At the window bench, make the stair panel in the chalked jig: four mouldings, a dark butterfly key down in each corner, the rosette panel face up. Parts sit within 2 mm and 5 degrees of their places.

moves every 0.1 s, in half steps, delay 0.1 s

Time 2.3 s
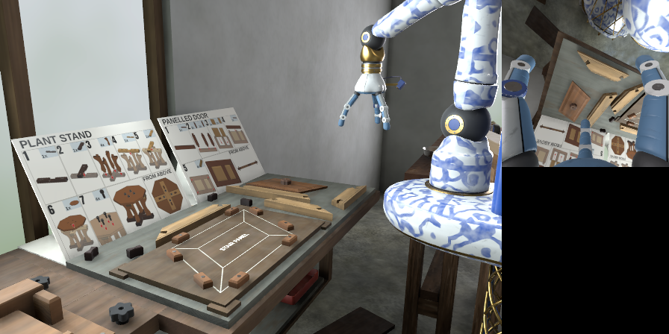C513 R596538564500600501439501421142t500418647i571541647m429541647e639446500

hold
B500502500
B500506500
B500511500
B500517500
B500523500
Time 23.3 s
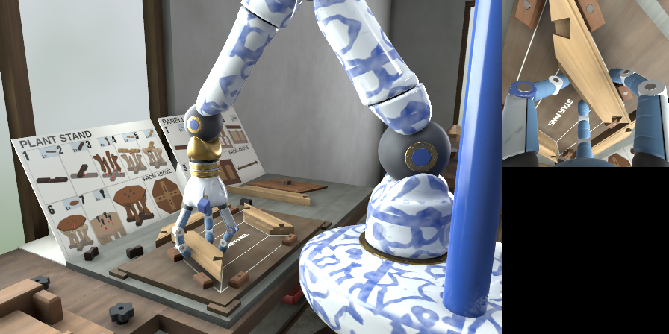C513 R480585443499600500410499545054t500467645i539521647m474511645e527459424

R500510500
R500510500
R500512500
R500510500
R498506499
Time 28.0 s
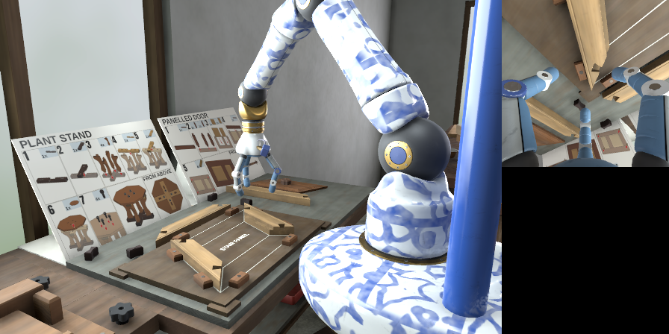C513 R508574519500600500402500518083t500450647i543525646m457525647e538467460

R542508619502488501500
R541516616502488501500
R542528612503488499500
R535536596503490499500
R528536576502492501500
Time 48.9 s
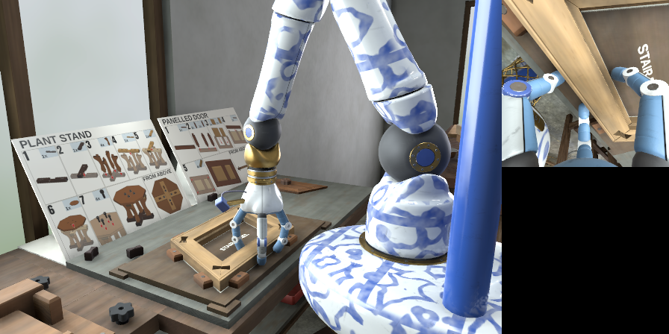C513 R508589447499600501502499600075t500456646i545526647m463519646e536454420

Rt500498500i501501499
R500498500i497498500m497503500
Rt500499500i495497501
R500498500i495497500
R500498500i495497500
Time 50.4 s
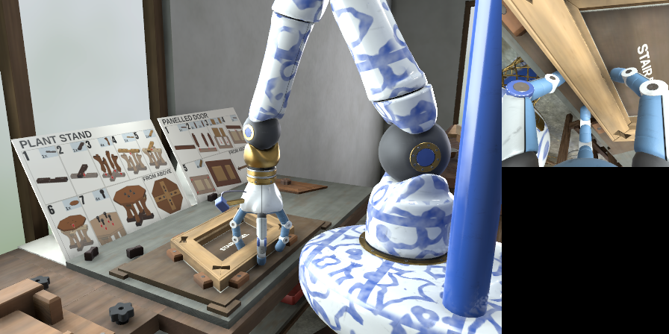C513 R508589447499600501502499600069t500462647i541523647m463521647e536454420

Rt500505500m505498500
Rt500505500m505498500
Rt500501500m505498500
Rt500499500m505497500
hold
Rm505497500
hold
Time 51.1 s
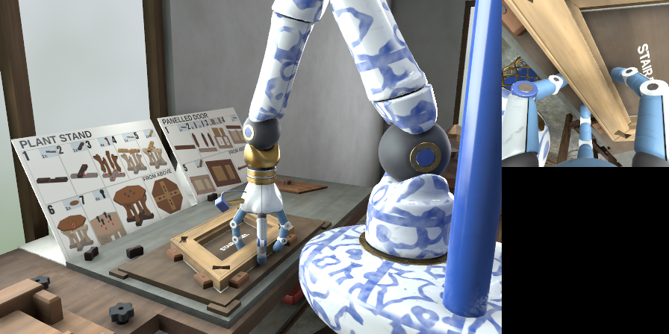C513 R508589447499600501502499600062t500466647i541523647m469518647e536454420

Rm505497500
hold
Rm505497500
Rm505497500
Rm505497500
Rm506497500
Ri499500500
Rm506497500
Ri499500500m507497499
hold
Rm507497499
hold
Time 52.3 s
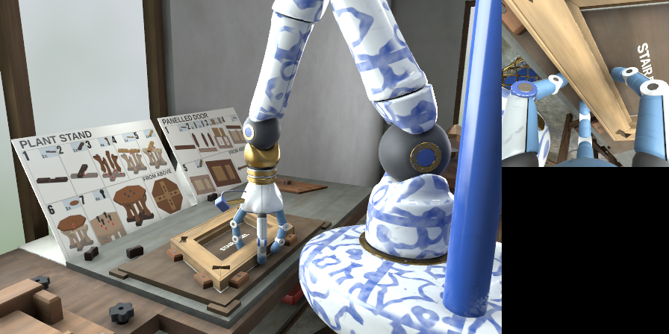C513 R508589447499600501502499600057t500466647i542524647m475513647e536454420

Rm507498499
Ri499500500m507498499
Rm507498499
Ri499500500m507498499
Rm507498499
Ri499500500m507498499
Rm507498499
Rm507498499
Ri499500500m507498499
Rm507498499
Rm508498499
R498502499499500502500m508498499
Ri499500500m508498499
Rt500502499m505499498
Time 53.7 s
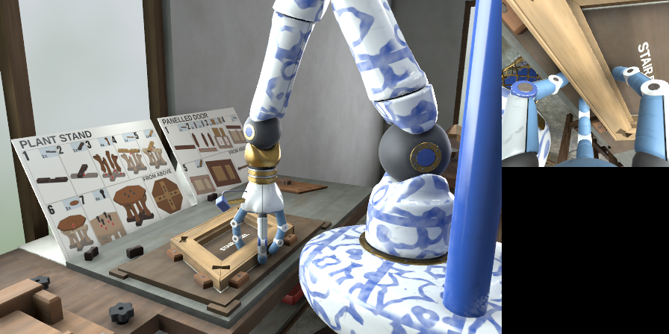C513 R508589447499600501502499600055t500466647i543524647m479510648e536454420

R496504500t500506498i493496499m509497496
Rt500509497i488493498m514494493
Rt500509498i486492498m516493493
hold
Rm513498495
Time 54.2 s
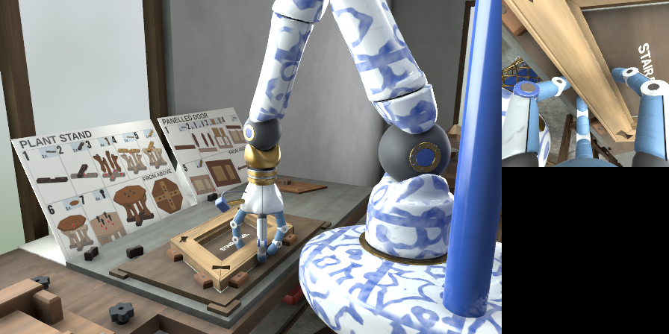C513 R508590446499600501502499600045t500473645i541524646m483503645e536454420

R502500501
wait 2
Rm510498496
Rt500499500i489494499m503502499
Rt500487502i496498500m488514503
Rt500477501i502502500m474522502
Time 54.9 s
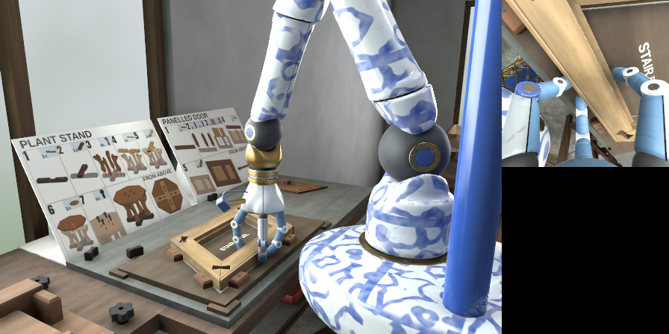C513 R508590447499600501502499600049t500470646i542524646m481504645e536454420

Rt500477501i504502500m473523501
R502500501t500486500i504502500m475519499
Rt500495500m480514498
Ri501500500m486509498
Rm499500500
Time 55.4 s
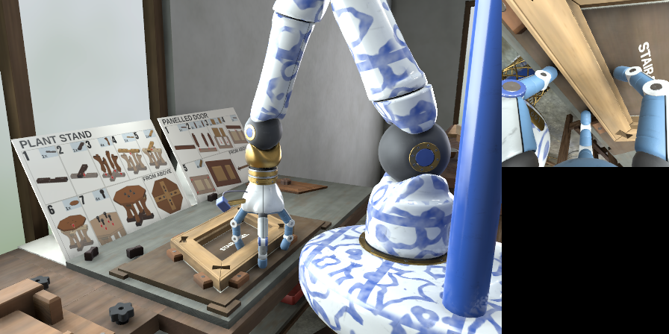C513 R509590447499600501502499600093t500448647i545526647m448531645e536454420

R500498500m506496501
R500496500m507495502
hold
hold
R500494500m501499500
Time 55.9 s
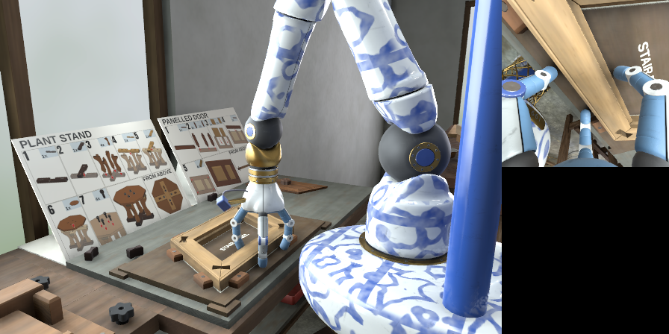C513 R509589447499600501502499600088t500448647i545526647m454527647e537454420

R500484500
R495464501
R487448502500498500500t500502500i497499500m502499500
R467446504500496500500t500508500i492496500m507496500
R442454508501494498500t500512500i489494500m511494500
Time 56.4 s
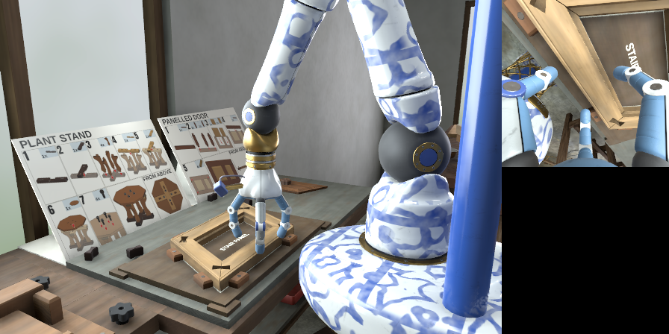C513 R505579447498600501501499600083t500451647i543525647m457525647e545451418

R414470513501492498500t500512500i490494500m510494500
R394488515500490500500t500512500i490494500m510494500
R383498518500488500500t500512500i490494500m510494500
R378500520500488500500t500512500i489494500m511494500e413544498
R376504519499486502500t500512500i489494500m511494500e414552501
